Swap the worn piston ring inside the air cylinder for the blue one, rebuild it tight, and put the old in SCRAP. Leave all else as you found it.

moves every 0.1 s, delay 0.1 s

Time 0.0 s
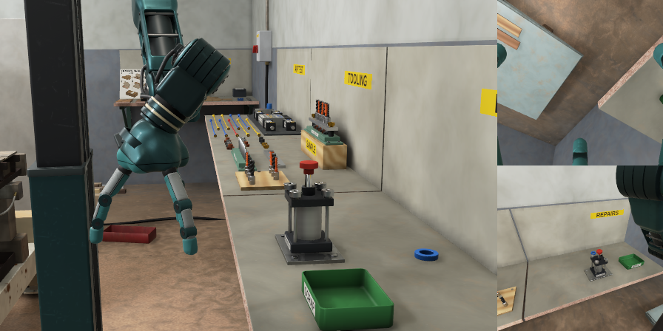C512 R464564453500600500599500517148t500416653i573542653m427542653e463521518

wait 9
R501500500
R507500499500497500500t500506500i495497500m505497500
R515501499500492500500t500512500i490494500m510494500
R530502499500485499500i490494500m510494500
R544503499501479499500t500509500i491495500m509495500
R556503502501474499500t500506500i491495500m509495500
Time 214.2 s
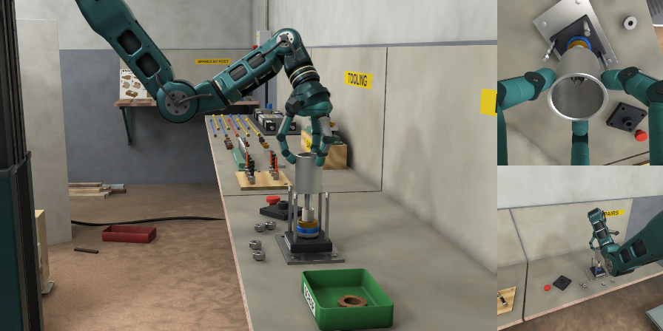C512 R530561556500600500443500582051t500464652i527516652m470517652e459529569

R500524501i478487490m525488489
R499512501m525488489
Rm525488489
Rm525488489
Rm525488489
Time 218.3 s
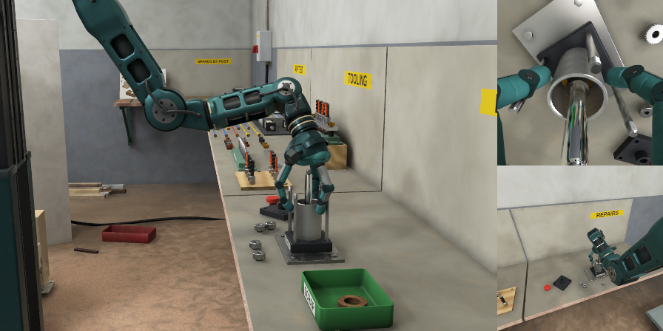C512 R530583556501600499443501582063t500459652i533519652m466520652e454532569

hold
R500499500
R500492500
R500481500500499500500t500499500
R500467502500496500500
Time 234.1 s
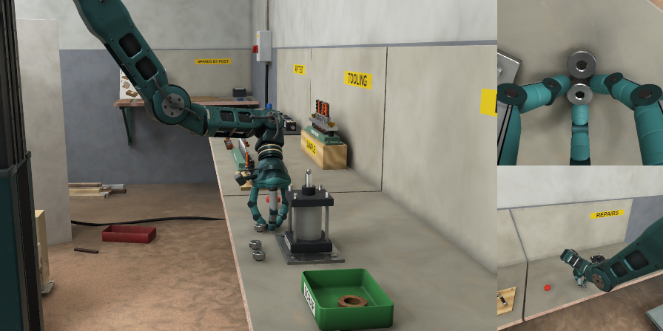C512 R513604593500600500492500600022t500480653i517510654m483510654e453531585

Rt500509495i488493493m512493493
Rt500512495i485491492m514492492
Rt500511495i486492492
hold
hold
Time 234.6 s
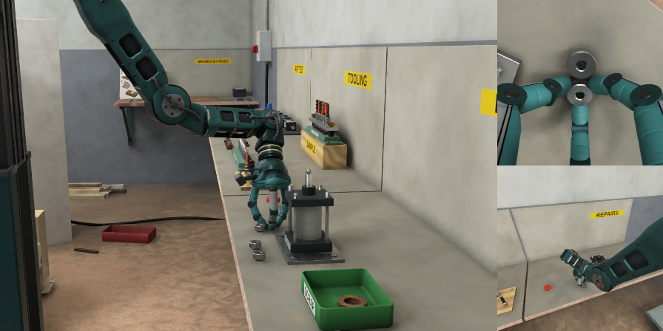C512 R512604593500600500492500600020t500481652i516509652m485509652e453531585

R500487499
R501472497
R503460491500501500500
R505454484500502500500
R508454475500502500500
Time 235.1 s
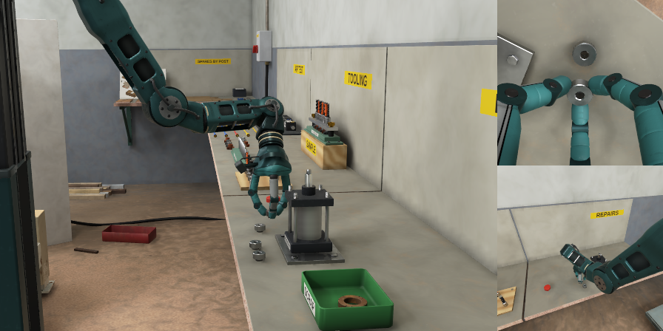C512 R513591591500600500493500600020t500481652i516509652m485509652e451532583

R510457469
R512461464500501499500
R513466462499502499500
R513472464
R511478468500501500500
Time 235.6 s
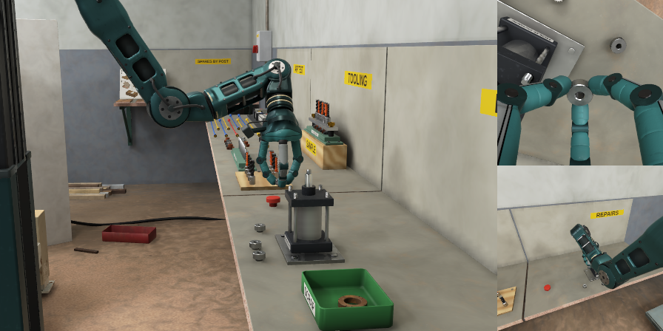C512 R519570573501600500496500600020t500481652i516509652m485509652e456530576

R508491477500501500500
R505503487500501501500
R502506495
hold
hold
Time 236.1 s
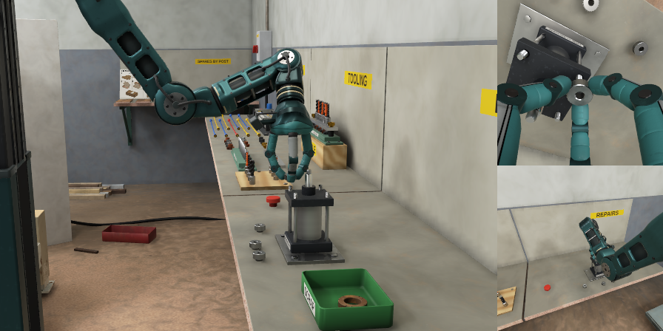C512 R522568564500600500497500600020t500481652i516509652m485509652e458529573

hold
hold
hold
R500501500
hold
hold
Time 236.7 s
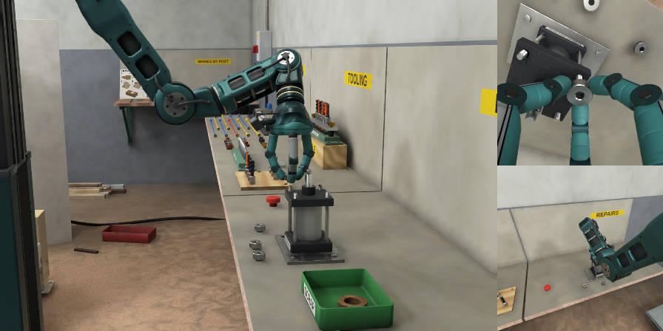C512 R522568564500600500497500600020t500481652i516509652m485509652e458529573

hold
R499504499
R499508499
R499510499
R499509500
hold
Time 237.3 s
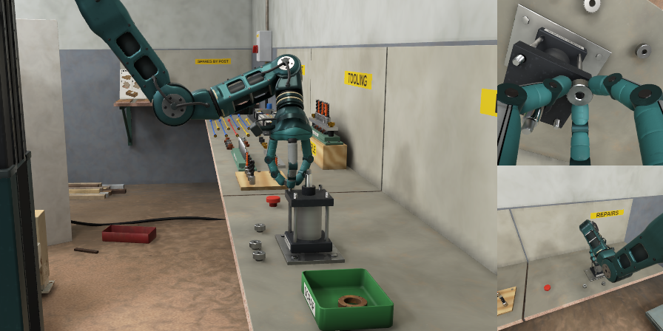C512 R522572564500600500497500600020t500481652i516509652m484509652e457530573

R499502500
hold
hold
R500500500
hold
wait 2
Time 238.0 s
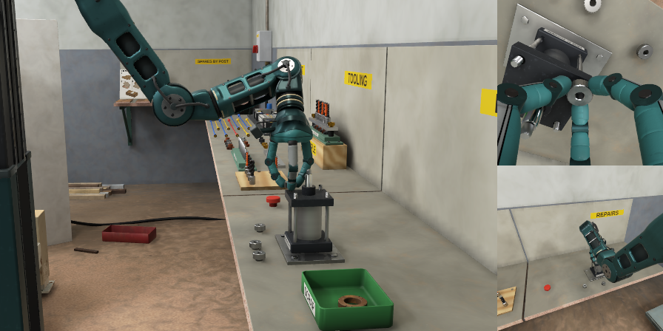C512 R522572564500600500497500600023t500480653i517510652m483510653e457530573

Rt500509496i489493495m512493494
Rt500504499i495497498m505497498
Rt500499500i501500500m499500500
Rt500499500
Rt500498500i501501500m499501500
Rt500498500i502501500m498501500
Rt500497500i503502500m497501500
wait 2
Rm499501500
hold
R500500507
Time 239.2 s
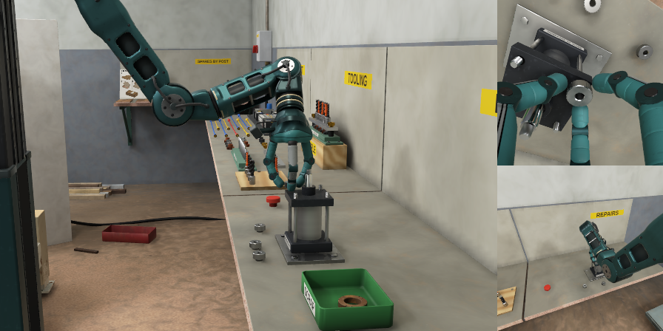C512 R522572564500600500497500600030t500476653i520512652m480512653e457530573

R499501516
R492501515
R483501510
R481502501t500509497
R487501491t500510497
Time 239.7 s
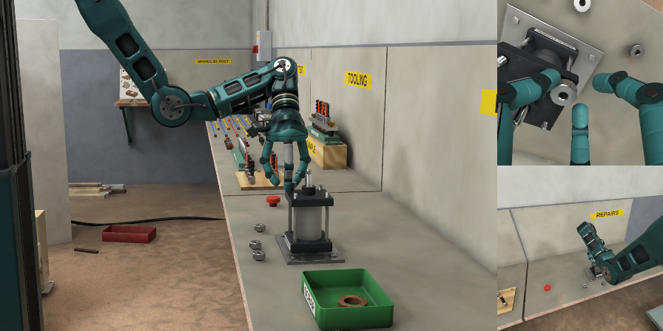C512 R517572568500600500497500600034t500472654i520512652m480512653e453532575

R497500484t500504499
R508500482t500500501
R513500480t500498501
R514500475
R514501480m509495497
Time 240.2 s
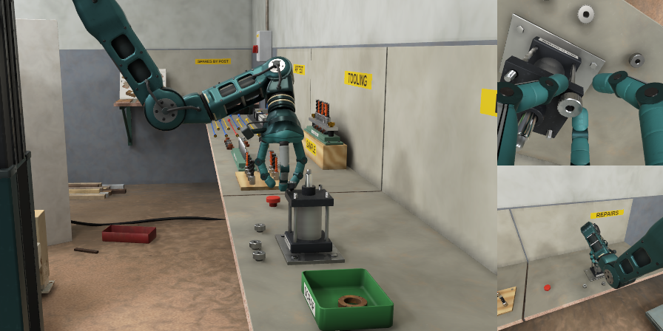C512 R519572562501600501496499600037t500477653i520512652m471517655e455531571

R515500492m511494496
R514499506m505497498
R511499516m501499500
R507500520
R506500521m498501501
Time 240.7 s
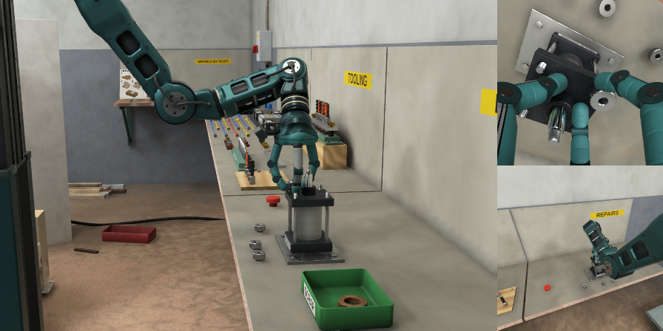C512 R524572560499600500497500600034t500476653i526515654m481511652e460528572

R506501521i493496498
R504500519i493496498
R495500511i497498499
R483499502i499500500
R475500499i501501500
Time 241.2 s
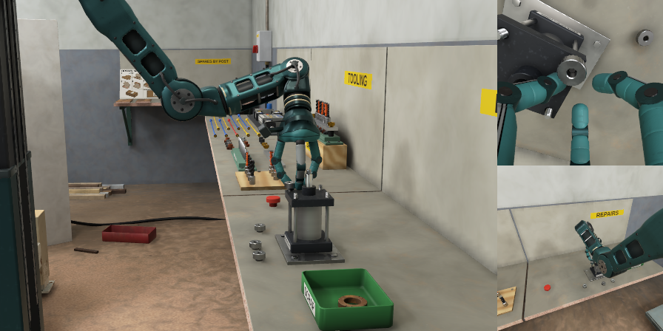C512 R526572569502600500497500600031t500474653i519511652m480512652e459528575

R469501500t500504498
R474501499t500511497
R484500492t500511496
R497500485t500504499
R509501482t500499500
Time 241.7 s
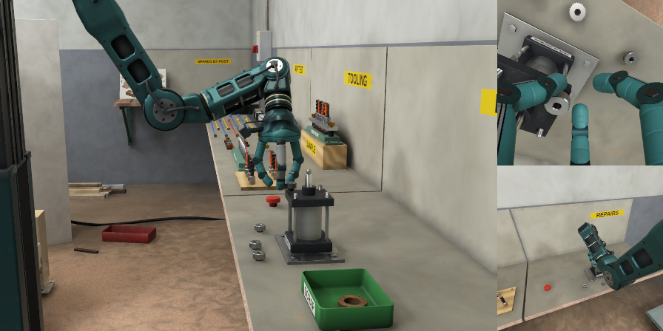C512 R515572566501600500497500600030t500478652i521512652m480512652e452533573

R514501480t500498501
R515500474
R513501479m508495497
R514500492m510494497
R514499507m505497498
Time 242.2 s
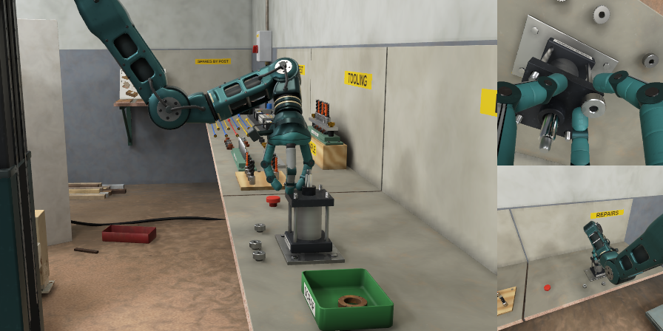C512 R522573557500600501497499600032t500476652i521512652m478513653e458530570

R511499517m501500500
R507499520
R506499520m498501501
R505501519i492496498
R504501519i493496498
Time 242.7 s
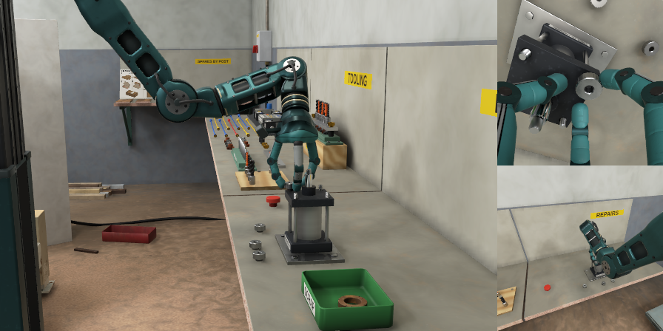C512 R525572565500600500497500600033t500476652i524514653m480511652e461527574

R495500512i497498499
R484499502i499500500
R475500499i501501500
R469501500
R473501499t500511497
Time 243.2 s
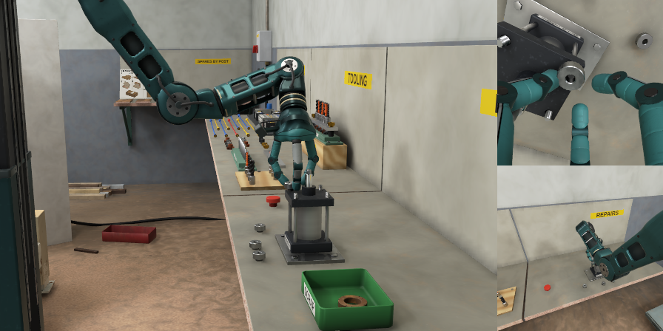C512 R521572568501600500497500600037t500467655i520511652m480512653e455531575

R483500492t500512497
R497500485t500505498
R509501482t500499500
R511501486
hold
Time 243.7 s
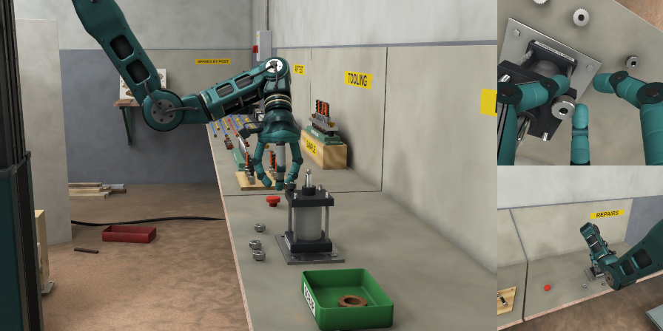C512 R517572564500600501496499600033t500478652i521512652m475514654e453532572

Rm506496498
R498501494m509495497
Rm511494497
Rm513493496
R499501495m515492495
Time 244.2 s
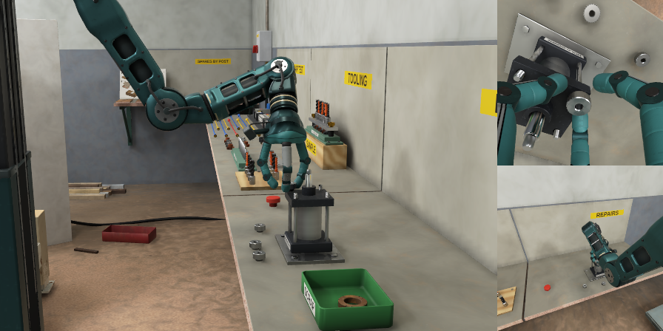C512 R518572562501600501497499600037t500476652i521512652m471517655e454532572

R502501487m516491494
R506501483m517490494
R511500489m518490493
R513500499m515491494
R513499510m504498499
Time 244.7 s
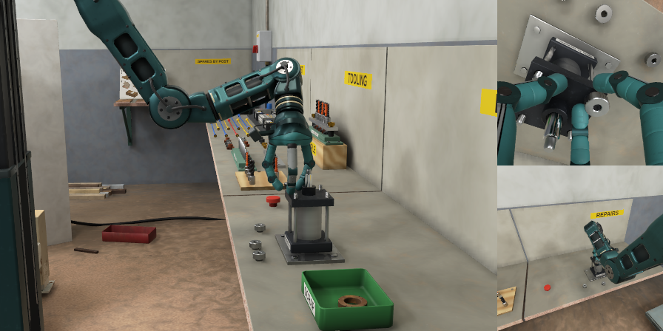C512 R522572558500600501497499600025t500476652i521512652m486508649e458529571

R509500517m494504503
R507499520i498499500m491505504
R506500520m492505503
R505501520i492495498m495503502
R501501517i493496498
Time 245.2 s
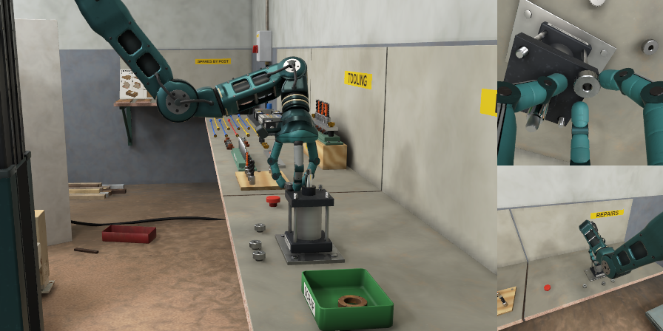C512 R525572566500600500497500600031t500476652i523513653m481511652e461527575

R490499507i498499499
R480499500t500501500i501500500
R473501500
R470501501t500508498
R477500497t500512497
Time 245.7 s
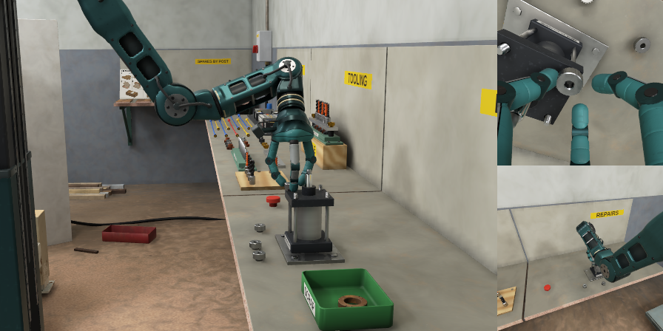C512 R520573568501600500497500600036t500468655i520511652m479512652e454532575

R490500489t500510497
R503501483t500502499
R512501481t500498500
R514500477t500497501
R513500475
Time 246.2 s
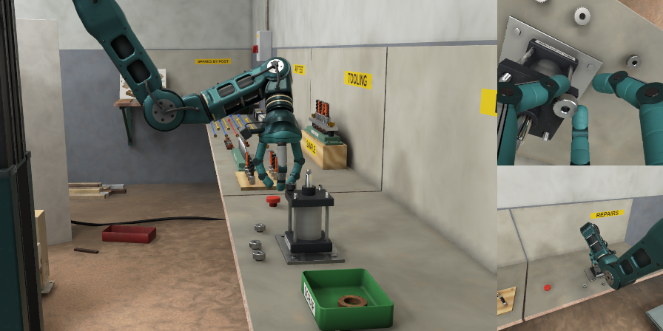C512 R518572563501600501496499600035t500477652i520512652m472516655e454532572

R513500485m510494497
R514499499m509495497
R513499512m503498499
R510500518
R507500520m498501501
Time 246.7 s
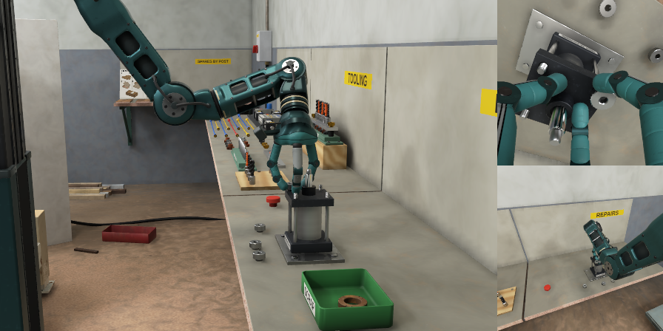C512 R524572559499600500497500600032t500476652i524514653m481511652e460528572

R506500520
R505501520i492495498
R501501517i494496498
R490500507i498499500
R483499498i501500500
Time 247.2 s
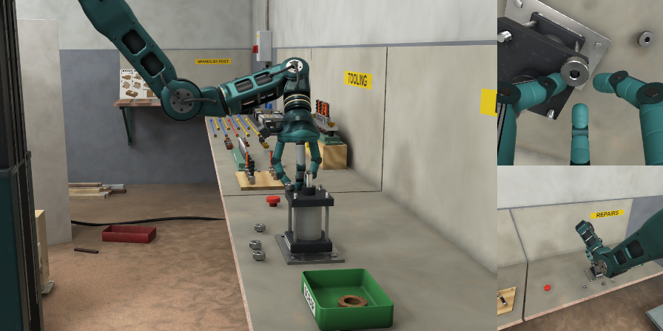C512 R526573569501600500497500600031t500474653i519511652m480512653e460528576

R484500488t500503499
R488501485t500507498
R495500491t500507498
Rt500503499
Rt500499500
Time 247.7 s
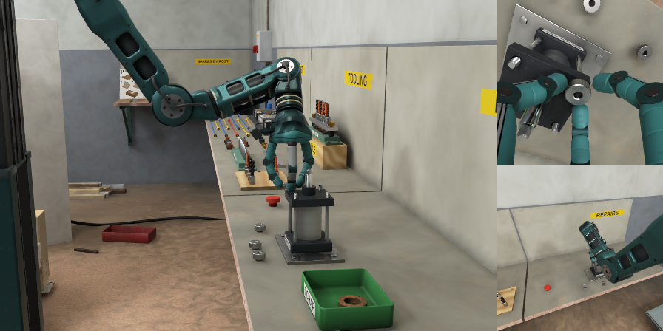C512 R521572564501600500497500600030t500478652i520512652m480512653e457530573

hold
hold
hold
R499499500
R499499500
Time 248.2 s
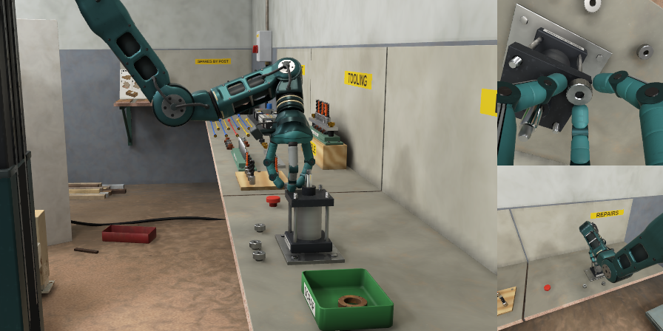C512 R522573564500600500497500600031t500476652i520512652m480512653e457530573

hold
hold
hold
Rt500499500i501501500m499501500
Rt500497500i503501500m497501500
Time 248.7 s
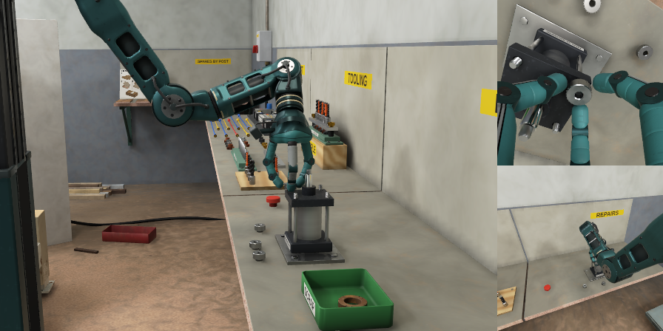C512 R521572564500600500497500600031t500476652i520512652m479512653e457530573

R500499500
hold
hold
hold
hold
R500498500500497500500
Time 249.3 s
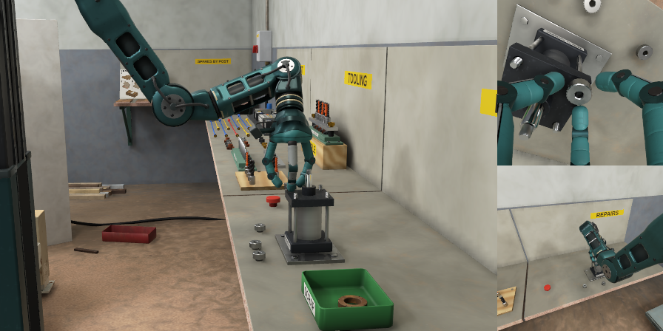C512 R521572564500600500497500600037t500473652i523513652m477513653e457530573

R500496500500494500500
R498486497500491500500
R495472494500489500500
R489476486500488500500
R483493477500487500500
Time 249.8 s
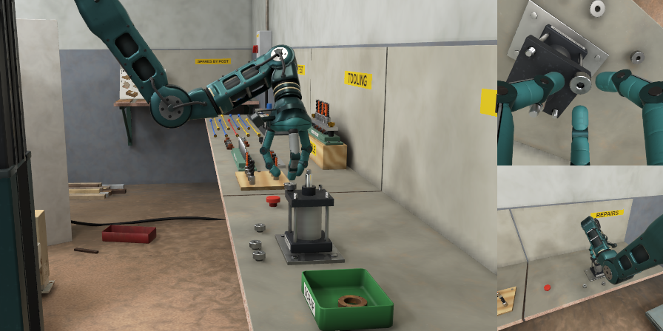C512 R519563561501600500481500598037t500473652i523513652m477513653e455531572

R478514470500488500500
R476529467500489500500
R477539468499490500500
R480543472499490500500
R484547478500490500500
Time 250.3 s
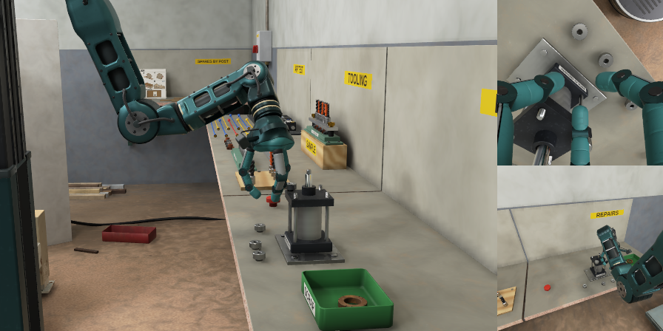C512 R507578545500600500461500592037t500473652i523513652m477513653e437539566

R487550483500489500500
R492543489500491500500
R496532495500493499500
R499519499
hold
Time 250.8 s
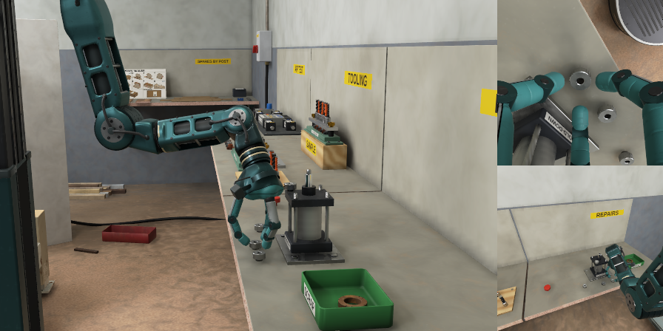C512 R503598540500600501448500585037t500473652i523513652m477513653e429541565

hold
hold
R500507500499499500500
R500514501
R500514501
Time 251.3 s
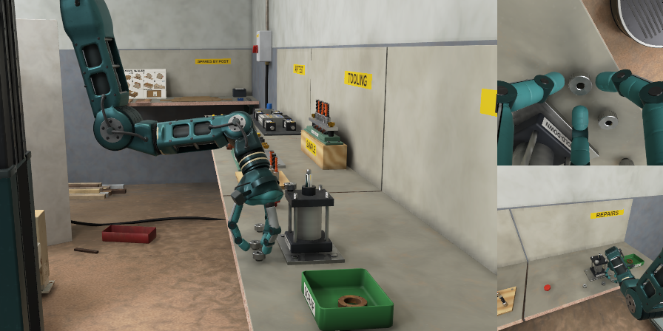C512 R503601540500600500447500585037t500473652i523513652m477513653e429541565

R500511500
R500506500
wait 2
Rt500502500i498499500m503498500
Rt500505500i496498500m505497500
hold
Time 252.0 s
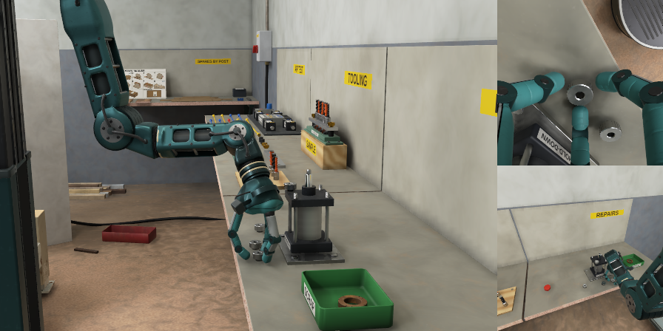C512 R504604540500600499447501585035t500474652i522513652m478513653e429541565

Rt500505500i496498500m505497500
Rt500505500i496498500m505497500
Rt500505500i496498500m505497500
Rt500502500i496498500m503499500
Rt500502499i497498499m504498498
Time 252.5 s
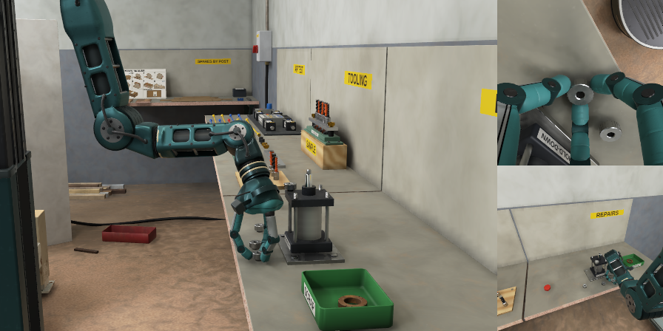C512 R504604540500600499447501585023t500481653i518510653m484509653e429541565

Rt500506497i492495496m509495495
Rt500511495i487493493m514492492
Rt500511495i486492492m514492492
Rt500509496i489494494m512493494
Rt500507497i492495496m510494495
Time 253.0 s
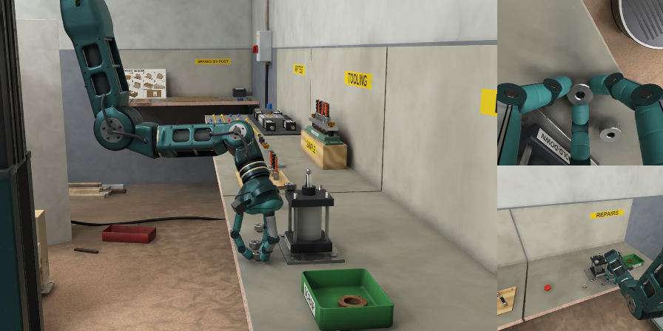C512 R504604540500600500447501585020t500481652i516509652m485509652e429541565

hold
hold
R501487500500499500500m509494495
R501472500500498500500
R503459501500497500500
